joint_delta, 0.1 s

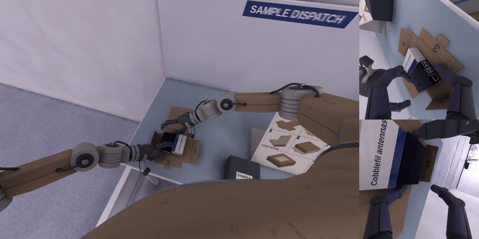R joints 50 35 -86 85 -25 3 46, 402 -69 53, 19 74 -64, 16 62 77, 50, tips 0 -34 146, 0 33 147. L joints 49 25 -95 93 -22 -9 48, 306 -32 46, 7 -76 -65, -7 64 -76, 68, tips 0 42 146, 0 -43 147. Torso joints 637. Base. Head -18 57. Camera 81 -22 643, 52 -17 -84, -31 -95 0

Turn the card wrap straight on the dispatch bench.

R501500501500499501501499t500501500i500500500 L495499497488507509488517t500516500i500500500 B500500500 E501500
